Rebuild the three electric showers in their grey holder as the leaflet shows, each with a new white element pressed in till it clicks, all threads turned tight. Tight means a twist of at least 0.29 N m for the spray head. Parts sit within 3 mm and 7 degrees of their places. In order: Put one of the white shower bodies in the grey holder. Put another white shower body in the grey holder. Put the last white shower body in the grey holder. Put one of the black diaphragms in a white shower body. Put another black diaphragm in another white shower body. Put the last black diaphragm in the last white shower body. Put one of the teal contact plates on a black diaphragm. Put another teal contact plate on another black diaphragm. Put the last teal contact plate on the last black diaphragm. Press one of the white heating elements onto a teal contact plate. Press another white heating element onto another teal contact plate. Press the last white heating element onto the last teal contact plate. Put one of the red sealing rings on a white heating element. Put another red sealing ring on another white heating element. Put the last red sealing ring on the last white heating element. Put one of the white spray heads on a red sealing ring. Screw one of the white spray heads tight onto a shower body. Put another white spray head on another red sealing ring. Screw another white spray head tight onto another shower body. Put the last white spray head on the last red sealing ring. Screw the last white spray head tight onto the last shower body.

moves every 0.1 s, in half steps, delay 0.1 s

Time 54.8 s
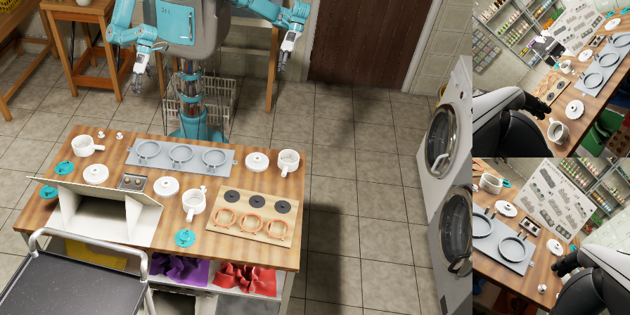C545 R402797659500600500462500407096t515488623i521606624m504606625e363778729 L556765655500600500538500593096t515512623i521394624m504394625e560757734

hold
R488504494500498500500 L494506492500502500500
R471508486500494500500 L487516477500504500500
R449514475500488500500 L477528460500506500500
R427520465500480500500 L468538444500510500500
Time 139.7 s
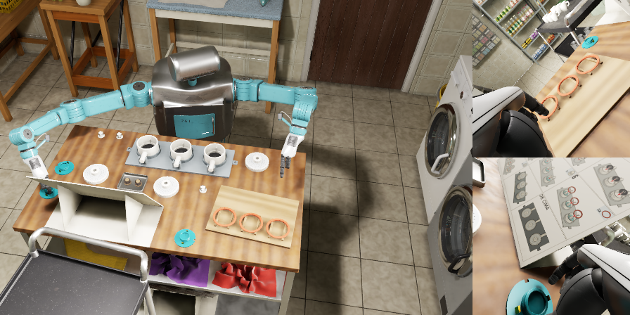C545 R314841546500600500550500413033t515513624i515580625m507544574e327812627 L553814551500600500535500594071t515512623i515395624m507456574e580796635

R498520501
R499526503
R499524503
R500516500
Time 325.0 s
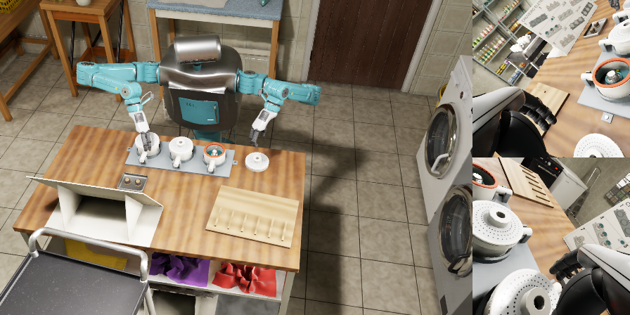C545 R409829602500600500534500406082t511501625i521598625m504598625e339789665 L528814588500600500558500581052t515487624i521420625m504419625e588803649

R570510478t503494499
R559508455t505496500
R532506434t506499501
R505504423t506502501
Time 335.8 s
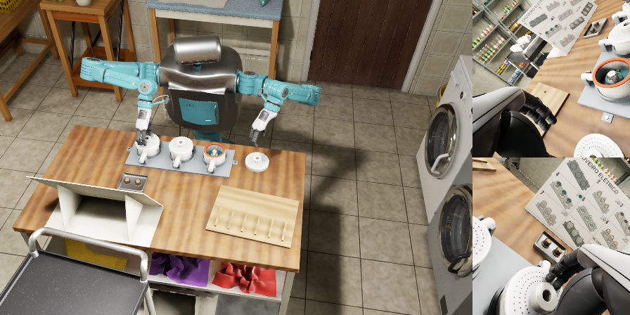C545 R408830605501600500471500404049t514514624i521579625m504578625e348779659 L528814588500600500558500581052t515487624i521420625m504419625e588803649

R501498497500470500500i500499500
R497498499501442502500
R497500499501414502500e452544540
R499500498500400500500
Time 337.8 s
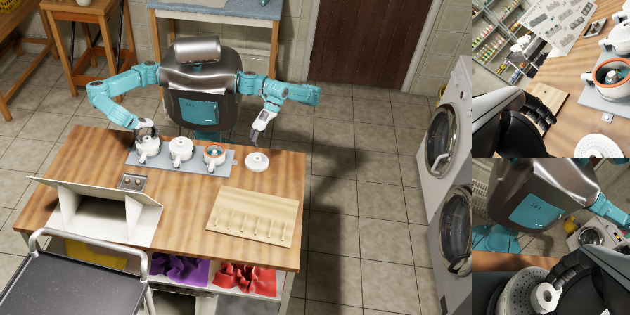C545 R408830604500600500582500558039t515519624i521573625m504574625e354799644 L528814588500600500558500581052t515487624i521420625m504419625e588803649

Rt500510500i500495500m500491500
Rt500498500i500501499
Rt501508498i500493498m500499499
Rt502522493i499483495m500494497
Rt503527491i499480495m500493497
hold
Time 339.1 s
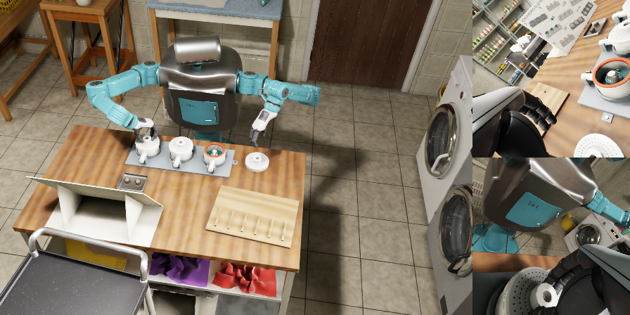C545 R408830604500600500588500548027t512525624i521568625m504567625e351800646 L528814588500600500558500581052t515487624i521420625m504419625e588803649

R499506498500554500500t508535486i499475491m501489496
R499506498500546500500t511535486
R501500497500486500500t513536486m500487495
R501500497t515536486
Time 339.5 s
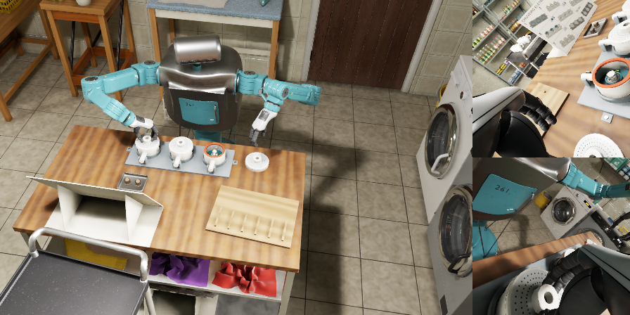C545 R408830605500600500595500531026t508526623i522567625m504568625e348799650 L528814589500600500558500581052t515487624i521420625m504419625e588803649

hold
hold
hold
R499502498500522500500t512534487i498478492m500490496
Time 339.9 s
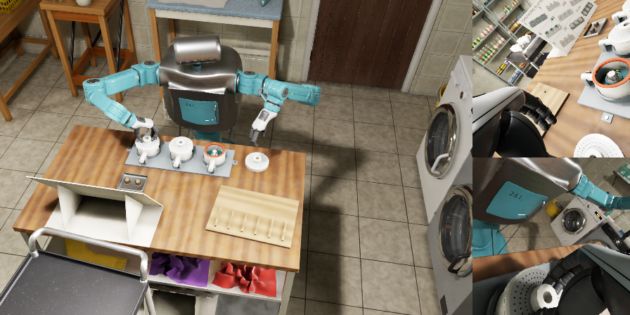C545 R408830605500600501593500537027t511525624i522567625m504567625e349799648 L528814588500600500558500581052t515487624i521420625m504419625e588803649

R499504498500538500500t512532488i498479493m500491497e477494526
R499504498500530500500t514530489i498480493
Ri498481494m501491497
Rt517529490
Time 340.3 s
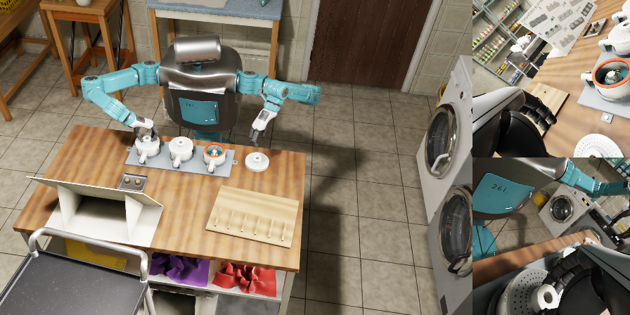C545 R408830605500600501598500521027t509525624i522567625m504567625e346799652 L528814588500600500558500581052t515487624i521420625m504419625e588803649

Rt517528490i498482494
R499504498500500500500m500492497
R499502498500488500500t518527491
R499498498498476501500t514521494i498486496m500494498
R499498498498482501500t504507499i499495499m500498499
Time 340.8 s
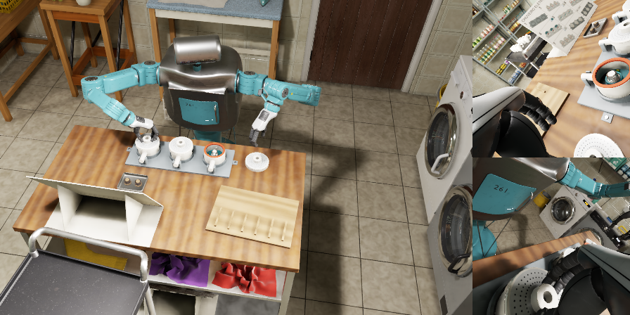C545 R408830605501600501597499525027t510525624i523567625m504567625e347799651 L528814588500600500558500581052t515487624i521420625m504419625e588803649

Rt497500500i500499500m500501500
Rt497499500i500501500m500502500
R500500500t498498500i500501500m501502500
Rt499498499i500502499m501503500 L500500500
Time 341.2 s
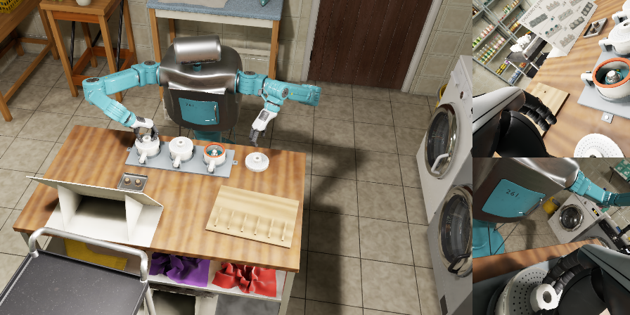C545 R408830604500600500594500533031t510523624i523569626m504569625e348799649 L528814588500600500558500581052t515487624i521420625m504419625e588803649

Rt500494499i500505499m500505500
Rt503492500i499510499m500508500
Rt504494500i498507500m500506500
Rt504498501
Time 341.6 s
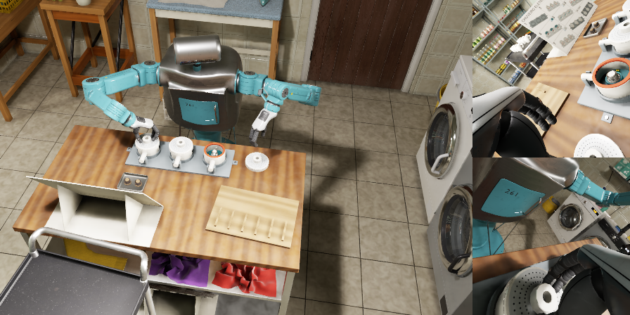C545 R408830604500600500595500533044t511517624i523576625m504575625e348799649 L528814588500600500558500581052t515487624i521420625m504419625e588803649

R500498500 L500502500
R500484500t502501500i500499500 L500516500
R498470501500504500500 L500536500
R491468504500514500500t501500500 L501556502500498500500
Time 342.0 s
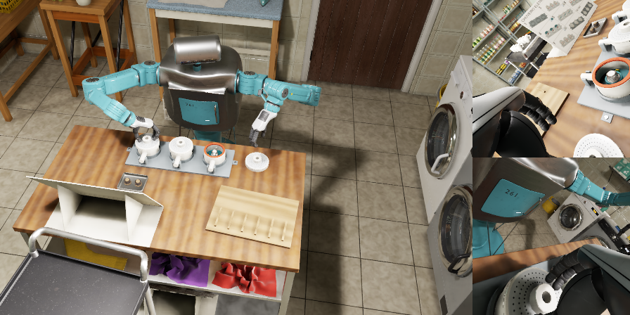C545 R408827604500600500595500532046t514516624i521578625m504577625e348798649 L528816588500600500558500581052t515487624i521420625m504419625e589804650

R482474505500524500500 L501568502500496500500
R474482508500532500500 L501572502
R472484509500534500500e470490540 L500570500500498500500
R471488508500536500500e471490542 L498556501500498500500
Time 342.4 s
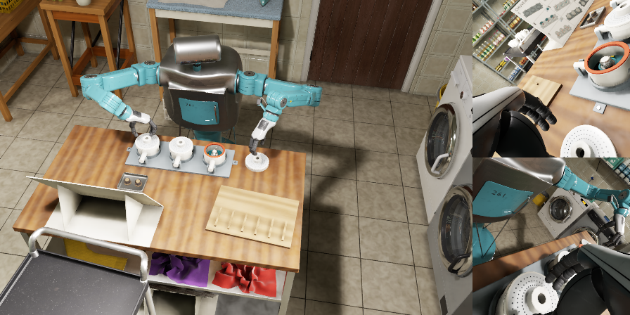C545 R404822606500600500599500514046t515516624i521577625m504577625e343796656 L528830589500600500556500583052t515487624i521420625m504419625e591808655

R473490507500536500500e474492540 L498540501
R474492508500536500500 L500520500
R475492510500536500500
R474492508500536500500
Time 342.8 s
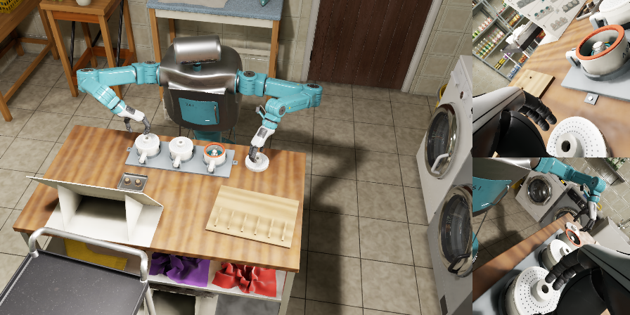C545 R398820607500600500599500487046t515516624i521577625m504577625e337795665 L528838589500600500556500583052t515487624i521420625m504419625e592809657

R476492507500536500500
R476494507500536500500
R476494507500536500500
R476494507500536500500
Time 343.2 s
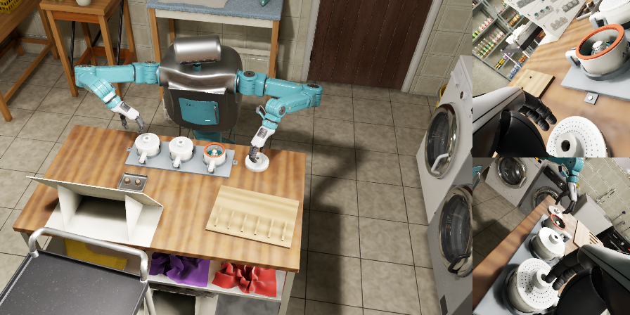C545 R393819609500600500592500461046t515516624i521577625m504577625e333796672 L528837589500600500556500583052t515487624i521420625m504419625e592809657

R479494508500536500500
R479494508500536500500
R476494507500536500500
R474494508500536500500e491498533
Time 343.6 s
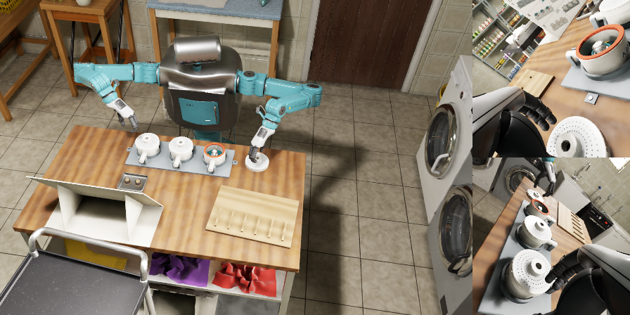C545 R388817610500600500579500438046t515516624i521577625m504577625e331796679 L528837589500600500556500583052t515487624i521420625m504419625e592809657

R474494508500534500500e491498533
R475494510500534500500e494500526
R474494508500536500500e494502526
R471494508500536500500
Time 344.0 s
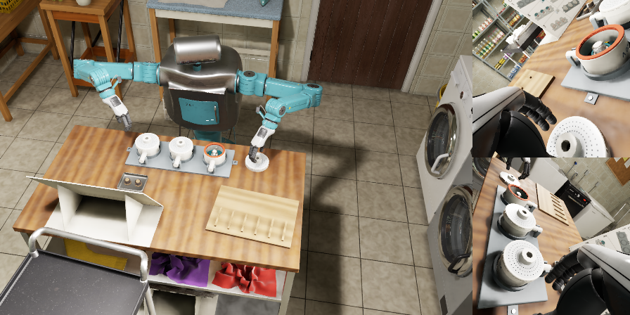C545 R383816612500600500563500422046t515516624i521577625m504577625e330796684 L528837589500600500556500583052t515487624i521420625m504419625e592809657

R472492509500536500500
R472492509500534500500
R472494509500530500500
R476494507500522500500
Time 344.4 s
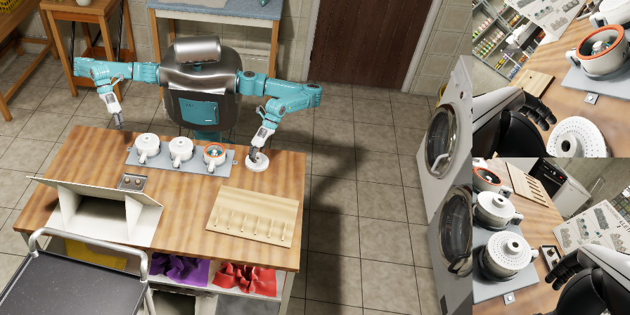C545 R377815614500600500540500408046t515516624i521577625m504577625e328797689 L528837589500600500556500583052t515487624i521420625m504419625e592809657

R482496505500514500500
R491498501500508500500
hold
R500500500
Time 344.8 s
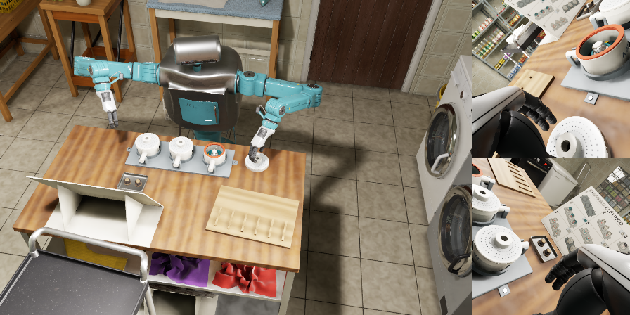C545 R373814615500600500528500404046t515516624i521577625m504577625e328798691 L528837589500600500556500583052t515487624i521420625m504419625e592809657

hold
L500502500
L501516502
L502528503
L502528503
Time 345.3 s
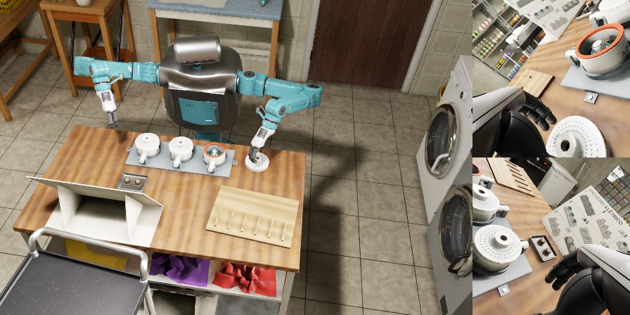C545 R373814615500600500528500404046t515516624i521577625m504577625e328798691 L528840589500600500556500583052t515487624i521420625m504419625e592810658

L500522500
L500512500
L500504500
hold
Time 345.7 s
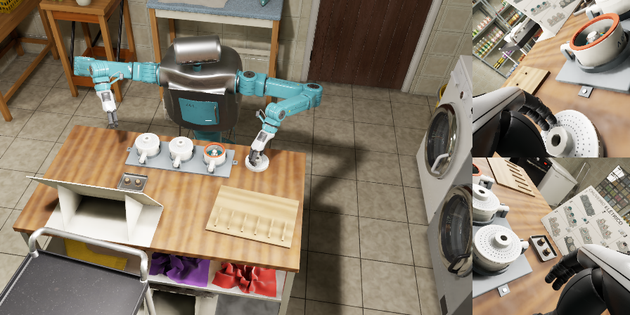C545 R373814615500600500528500404046t515516624i521577625m504577625e328798691 L528843589500600500556500583052t515487624i521420625m504419625e592810659

Lt500496500i500503500m500502500
Lt500491500i500508500m500508500
Lt500487500i500512500m500511500
Lt500489500i500511500m500511500
Lt500497500i500504500m500504500
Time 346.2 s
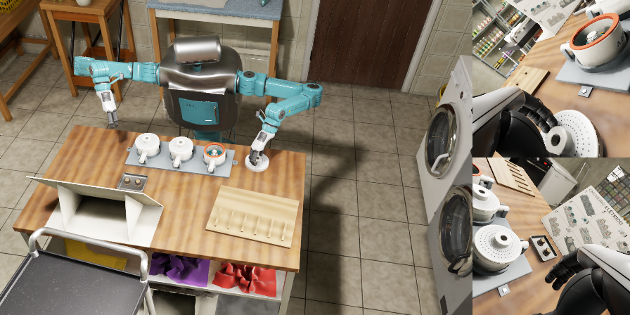C545 R373814615500600500528500404046t515516624i521577625m504577625e328798691 L528843589500600500556500583039t515480624i521427625m504426625e592810659

Lt500492498i500504499
Lt502478493i499514496m500503498
Lt504465486i499522492m500509496
L500498500t504467487i499523492
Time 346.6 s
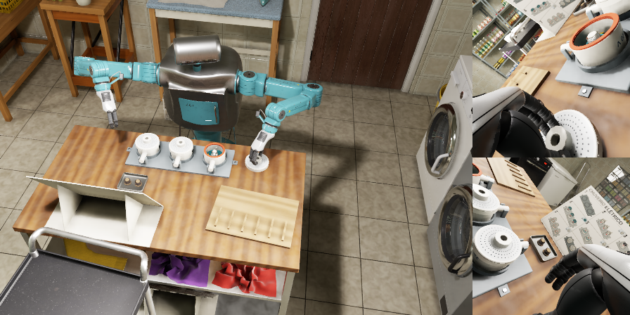C545 R373814615500600500528500404046t515516624i521577625m504577625e328798691 L528843589500600500556500583031t515475624i521429625m504430625e592810659

L500484500500498500500t504466487i499526491m500513496
L497466499500494500500
L488446501500490500500
L477432502500484500500t504466486
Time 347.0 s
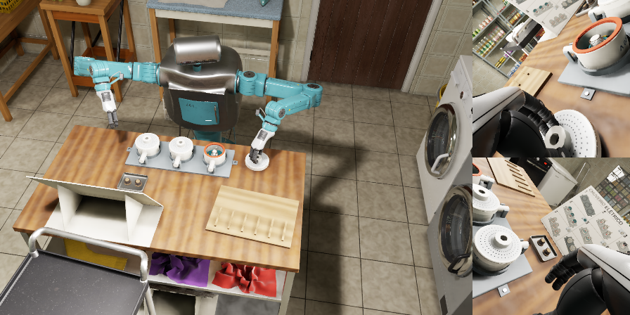C545 R373814615500600500528500404046t515516624i521577625m504577625e328798691 L528839589500600500553500585028t515474624i522431625m504431624e591809656

L452428504500474500500e478472447
L429432506500468500500
L411446508500466500500
L402464507500464500500
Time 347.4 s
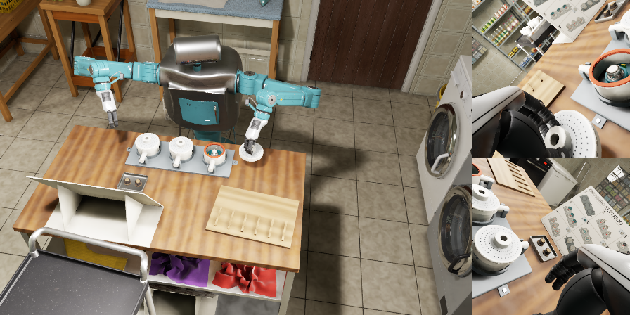C545 R373814615500600500528500404046t515516624i521577625m504577625e328797691 L516824590500600500536500593028t515474624i522431625m504431624e584802642

L397476506500464500500
L394482508500464500500
L399488509498468501500e401450430
L411494508498476501500e411456449
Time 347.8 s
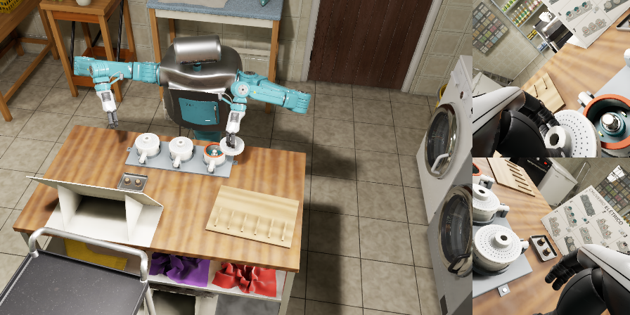C545 R373814615500600500528500404046t515516624i521577625m504577625e328797691 L495819591500600500511500599028t515474624i522431625m504431624e564793624

L434502507500484500500e432464469
L456510504501490502500e458474485
L478508500e481484496
hold
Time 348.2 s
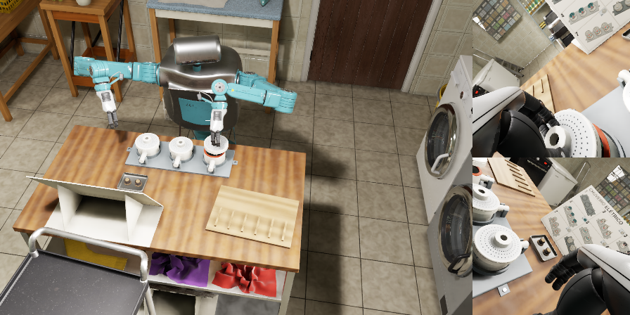C545 R373814615500600500528500404046t515516624i521577625m504577625e328798691 L482820592500600500500500600028t515474624i522431625m504431624e554787619

hold
L500500500500500500500
L501502502
L501514502
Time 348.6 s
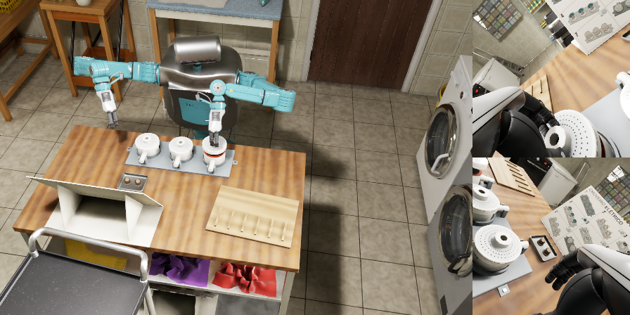C545 R373814615500600500528500404046t515516624i521577625m504577625e328797691 L482820593500600500499500600028t515474624i522431625m504431624e554787619

L501528502
L499532503
L498526501
L500520500
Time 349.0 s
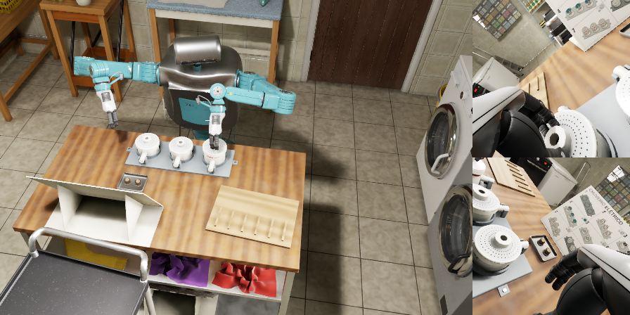C545 R373814615500600500528500404046t515516624i521577625m504577625e328797691 L482826593500600500499500600028t515474624i522431625m504431624e554789619

L502518499
L500512500
hold
R500500500
hold
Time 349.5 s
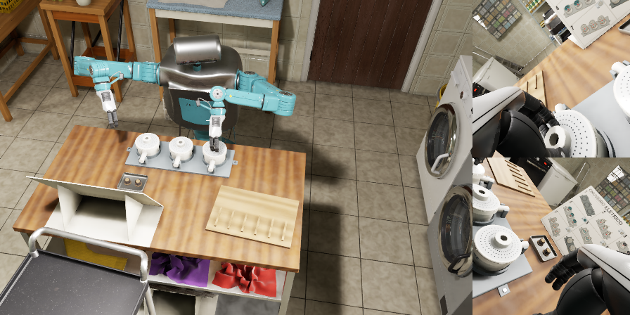C545 R373814615500600500528500404046t515516624i521577625m504577625e328797691 L482828593500600500499500600028t515474624i522431625m504431624e554791618

L500504500500506500500
L500504500500538500500
L501504502502574499500
L503504501502592499500e563536532
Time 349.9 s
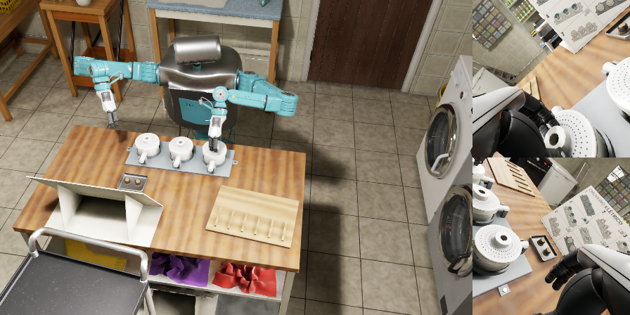C545 R373814615500600500528500404046t515516624i521577625m504577625e328797691 L482828593500600500526500597027t516474624i522431625m503431624e560794621

L503504501500596500500
L503504501500596500500
L503504501500596500500
L503504501500596500500
